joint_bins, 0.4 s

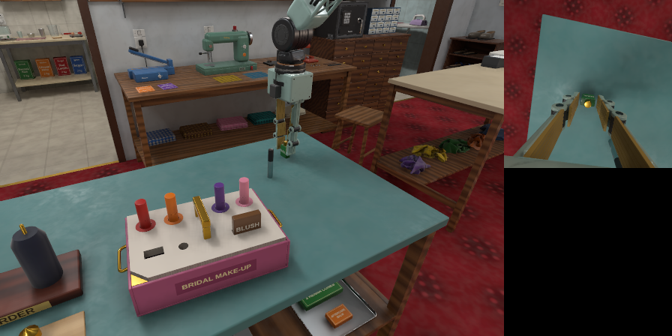R joints -13 65 72 0 43 -80, 966 219 45, 0 0 -100, -100 -6 0, 45. Torso joints 235. Camera 228 739 478, 76 -41 -50, -47 -88 0

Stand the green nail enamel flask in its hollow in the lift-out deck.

128 128 128 128 128 128 35 128
